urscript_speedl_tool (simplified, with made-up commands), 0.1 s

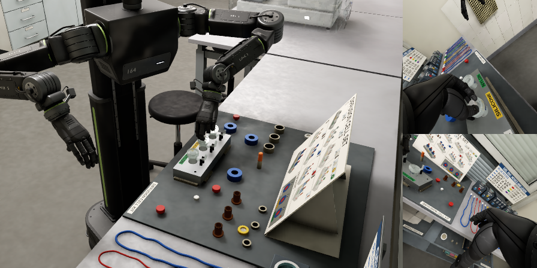R -302 622 857, 0 100 0, 82 0 -57, 81, tips 13 -10 103, 18 89 104, 3 90 105, -11 90 102, -24 88 86. L 21 705 1094, 0 100 0, 29 0 96, 9, tips 13 -28 105, 20 -47 105, 5 -52 106, -9 -36 47, -18 -35 43. Base. Camera 1602, 1 54 84, 100 -3 0

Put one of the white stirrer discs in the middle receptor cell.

right: speedl(in_tool([0.000, 0.000, 0.000, 0.00, 0.00, 0.00]), a=5)
right: rq_move(0)
right: set_thumb([0.000, 0.000, 0.000])
right: set_index([0.000, 0.000, 0.000])
right: set_middle([0.000, 0.000, 0.000])
right: set_ring([0.000, 0.000, 0.000])
right: set_little([0.000, 0.000, 0.000])
left: speedl(in_tool([0.000, 0.000, 0.000, 0.00, 0.00, 0.00]), a=5)
left: rq_move(222)
left: set_thumb([-0.001, 0.010, 0.001])
left: set_index([0.000, 0.000, 0.000])
left: set_middle([0.000, -0.009, 0.001])
left: set_ring([0.000, 0.000, 0.000])
left: set_little([0.000, 0.000, 0.000])
set_base([0.000, 0.000, 0.00])
